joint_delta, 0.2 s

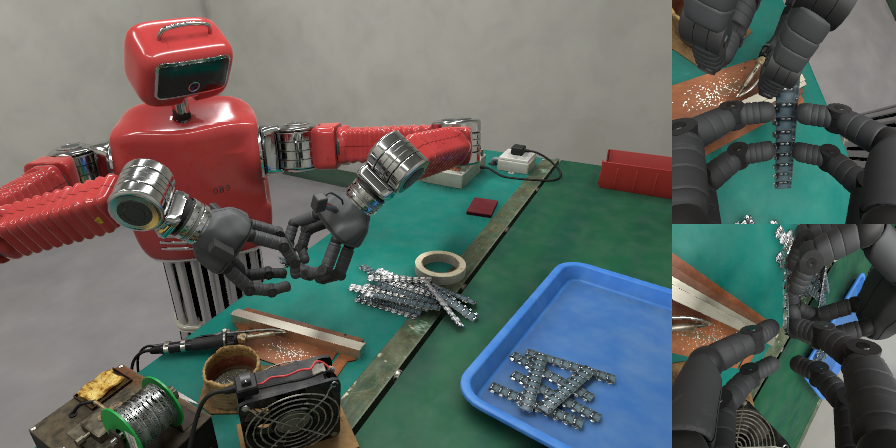R joints 110 15 -76 89 110 -60 -23, 547 164 135, -6 74 -67, -5 67 74, 7, tips 18 -11 147, 18 12 146, -18 12 146, -18 -12 146. L joints 116 68 -85 112 -49 70 -110, 499 187 110, -3 -70 -71, -88 -32 36, 14, tips 18 15 130, 18 -15 131, -18 -15 131, -18 15 130. Torso joints 175. Camera 1190 141 538, -88 14 -45, 19 98 -5

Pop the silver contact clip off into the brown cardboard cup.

R500500500500500500500493t500505500i500495500m500495500r500505500 L500500500500500500500486t500496497i500508496m500509496r500491495
